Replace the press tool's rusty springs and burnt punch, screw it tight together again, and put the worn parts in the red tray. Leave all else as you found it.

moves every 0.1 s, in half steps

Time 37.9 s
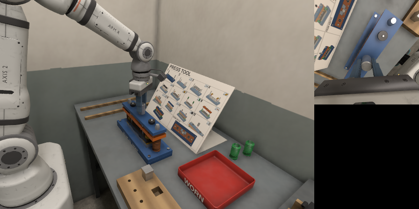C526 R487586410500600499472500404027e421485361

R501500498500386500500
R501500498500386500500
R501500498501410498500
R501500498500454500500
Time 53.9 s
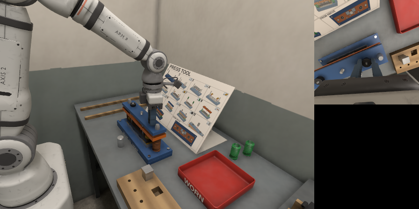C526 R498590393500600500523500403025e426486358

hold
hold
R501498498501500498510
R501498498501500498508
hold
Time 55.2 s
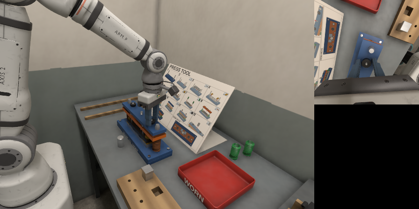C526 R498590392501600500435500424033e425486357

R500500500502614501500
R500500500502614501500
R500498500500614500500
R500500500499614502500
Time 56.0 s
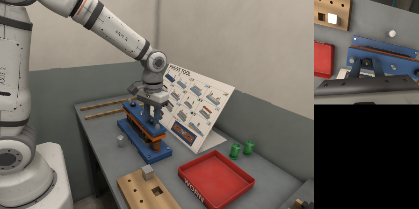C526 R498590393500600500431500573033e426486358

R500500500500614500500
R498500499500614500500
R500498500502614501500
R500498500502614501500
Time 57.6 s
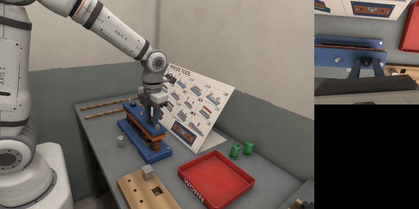C526 R498590392500600500563500422033e425486357

R500500500
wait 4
R500500500
hold
hold
R500500500500500500467
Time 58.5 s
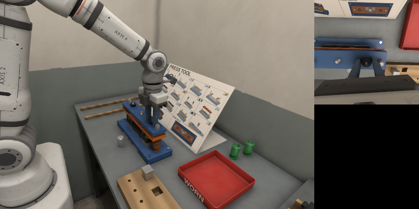C526 R498590392500600500562500421033e425486357

hold
hold
hold
hold
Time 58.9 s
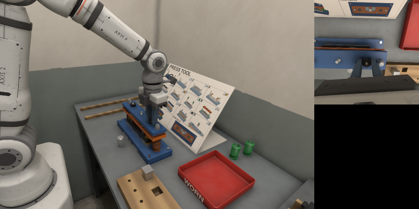C526 R498590393500600500562500421024e425486357

hold
R500500500500476500500
R500500500500430500500
R500500500500398500500
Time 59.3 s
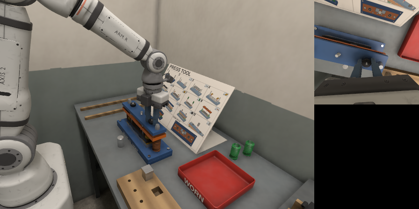C526 R498590393500600500584500446024e425486358

R500500500500388500500
R500500500498386499500
R500500500498386499500
R500500500500386500500
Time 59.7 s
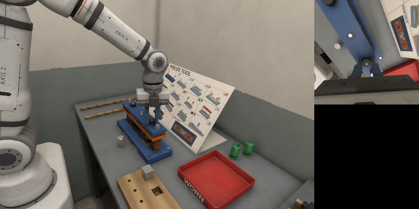C526 R498590393500600500597500525024e426486358

R500500500501386498500
R500500500501386498500
R500500500500386500500
R500500500500386500500
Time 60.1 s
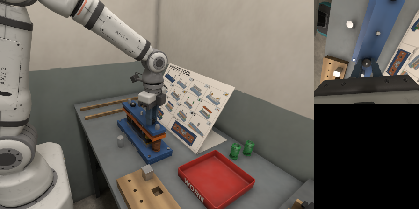C526 R498590393499600500546500589024e426486358

R500500500501386498500
R500500500501386498500
R500500500501386498500
R500500500500386500500
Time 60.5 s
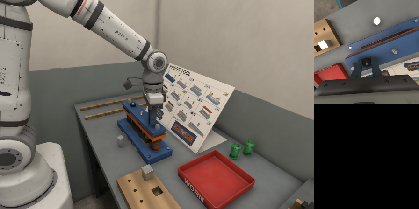C526 R498590393500600500465500594024e426486358

R500500500498386499500
R498500499498386499500
R501500498498384499500
R501500498500384500500
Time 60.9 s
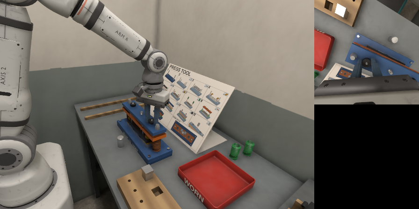C526 R498590393499600500407500536024e426486358

R501500498500386497500
R501500498500386497500
R501500498500386497500
R501500498498386499500
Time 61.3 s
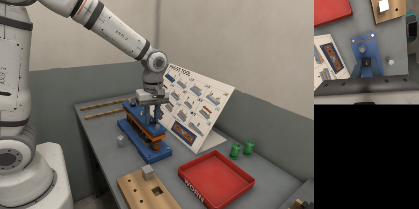C526 R498590393500600500411500455024e426486358

R501500498500386497500
R501500498501386498500
R501500498500386500500
R501500498501386498500
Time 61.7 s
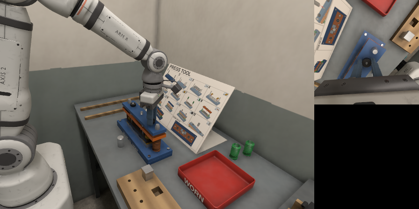C526 R498590393500600500473500404024e426486358

R501500498501386498500
R501500498501410498500
R501500498500454500500
hold
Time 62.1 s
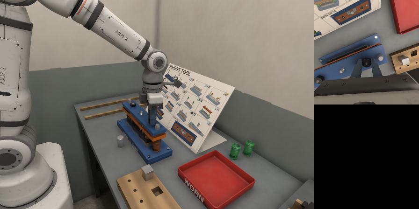C526 R498590393500600500525500403024e426486358

hold
R500500500500502500510
R500500500500502500509
hold
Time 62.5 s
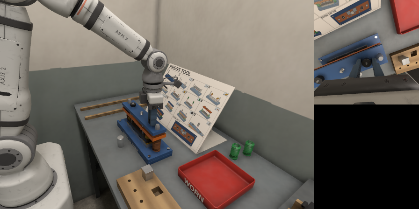C526 R498590393500600500524500403034e426486358

hold
R500500500500508500500
R501500498500546500500
R500500500500588500500
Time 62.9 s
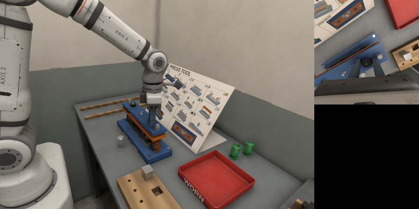C526 R498590392500600500502500400033e426486358

R500500500500610500500
R500500500500614500500
R500500500500614500500
R498498499500614500500
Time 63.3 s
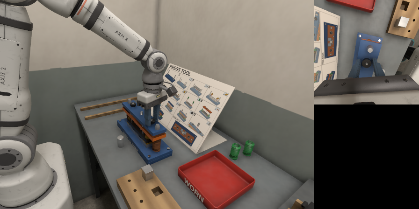C526 R498590393500600500427500431033e426486358

R498498499500614500500
R500500500500614500500
R500500500502614501500
R500500500502614501500
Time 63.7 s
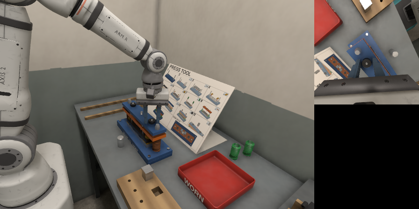C526 R498590392500600500400500508033e425486357

R500500500500614500500
R500500500499614502500
R500500500502614501500
R500500500502614501500
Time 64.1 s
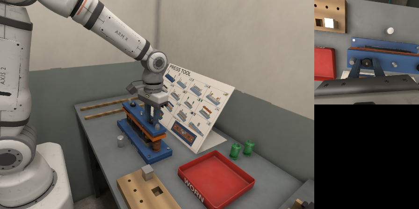C526 R498590392500600500439500580033e425486358

R500498500500614500500
R500500500500614500500
R500500500500614500500
R500500500502614501500
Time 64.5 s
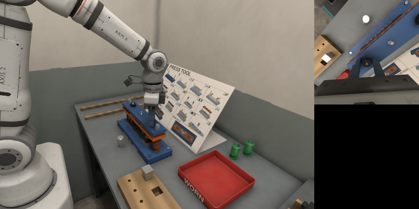C526 R498590392500600500519500598033e425486358

R500500500502614501500
R500500500500614500500
R500498500500614500500
R500498500502614501500
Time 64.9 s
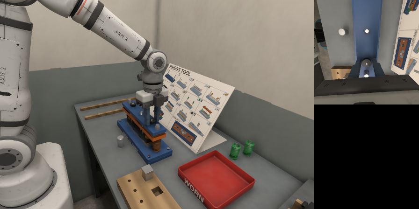C526 R498590393500600500585500552033e425486358

R500500500502614501500
R500500500500614500500
R500500500500614500500
R500500500500614500500
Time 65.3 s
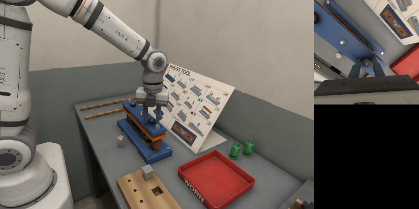C526 R498590392500600500596500471033e425486357

R500500500500614500500
R500500500500606500500
R498498499502568501500
hold
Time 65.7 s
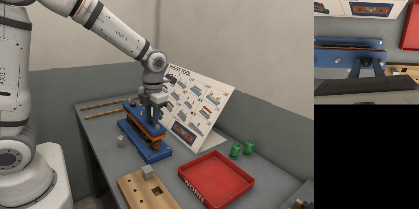C526 R498590392500600501562500421033e425486357

R500500500500504500500
hold
hold
R500500500500500500467
hold
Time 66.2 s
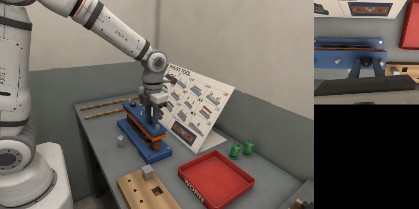C526 R498590392500600500561500421033e425486357

hold
hold
hold
hold
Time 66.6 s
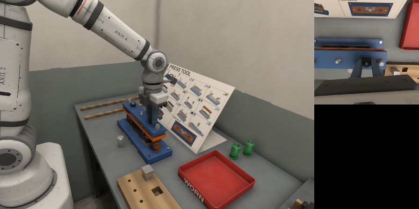C526 R498590393500600500561500421024e425486357

R500498500500492500500
R500498500500452500500
R500498500500410500500
R500498500498390499500
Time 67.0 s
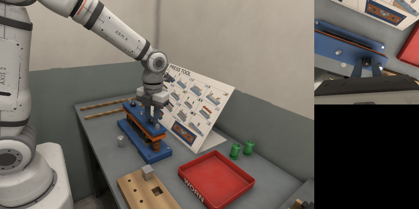C526 R498590393500600500589500454024e426486358

R500498500498388499500
R500498500498386499500
R500498500501386498500
R500498500501386498500
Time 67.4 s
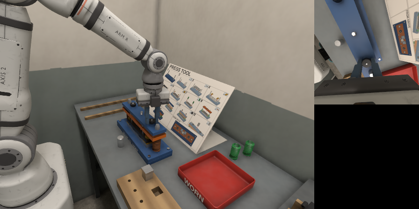C526 R498590393500600500594500535024e426486358

R500498500501386498500
R500498500498386499500
R500498500500386497500
R500498500501386498500
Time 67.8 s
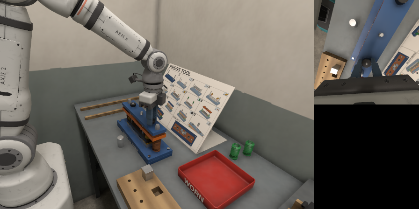C526 R498590393500600500537500593024e426486358

R500498500500386500500
R500498500500386500500
R500498500501386498500
R500498500501386498500
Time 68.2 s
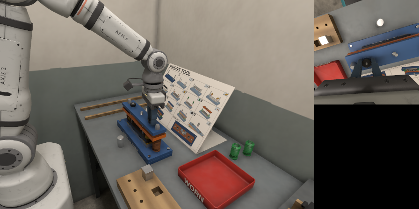C526 R498590393500600500465500594024e426486358

R500498500500386500500
R500498500500386500500
R501498498501386498500
R501498498501384498500
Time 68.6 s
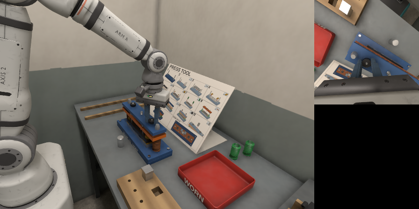C526 R498590393500600500404500527024e426486358

R501498498500384497500
R501498498498386499500
R501498498498386499500
R501498498500386497500
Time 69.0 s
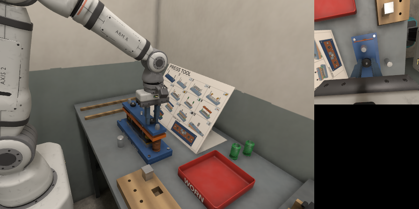C526 R498590393499600500411499455024e426486358

R501498498500386497500
R501498498500386497500
R501498498500386497500
R501498498501386498500
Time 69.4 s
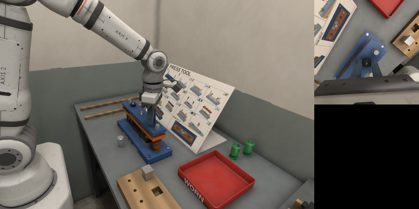C526 R498590393500600500484500401024e426486358

R501498498501394498500
R501498498501432498500
R500498500501474498500
hold
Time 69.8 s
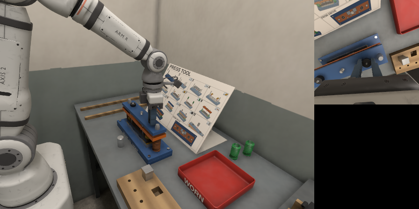C526 R498590393500600500524500403024e425486358

hold
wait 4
R500498500500500500510
R500498500500500500509
hold
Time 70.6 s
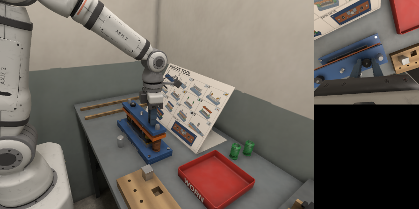C526 R498590393500600500524500403032e426486358

hold
hold
hold
R498500499500524500500
R500500500500568500500
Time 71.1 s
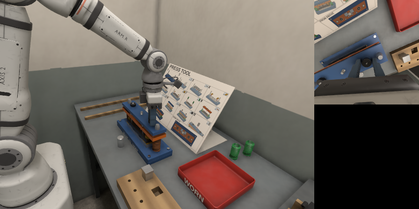C526 R498590393500600500511500401033e425486357

R500498500500602500500
R500498500500614500500
R500500500500614500500
R500500500500614500500
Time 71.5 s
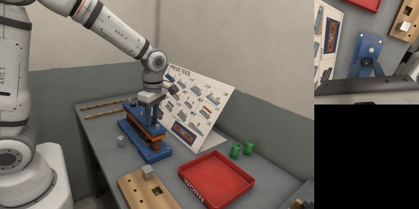C526 R498589393500600500443500418033e425486357

R500500500500614500500
R500500500502614501500
R500500500502614501500
R501500498500614500500
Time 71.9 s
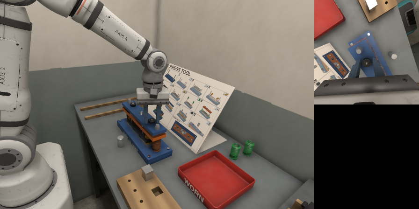C526 R498590393500600500400500498033e425486357

R498498499500614500500
R498498499500614500500
R500500500502614501500
R502500501502614501500
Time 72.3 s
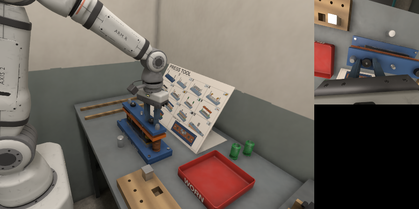C526 R498589392500600500424500565033e425486357

R500500500500614500500
R500500500499614502500
R500500500502614501500
R500500500502614501500
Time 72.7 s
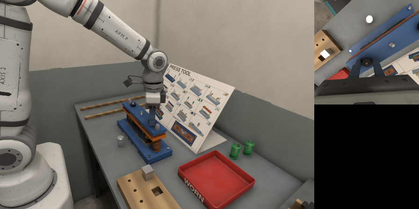C526 R498590392500600500508500600033e425486357

R498498499500614500500
R500500500500614500500
R500500500500614500500
R500500500502614501500
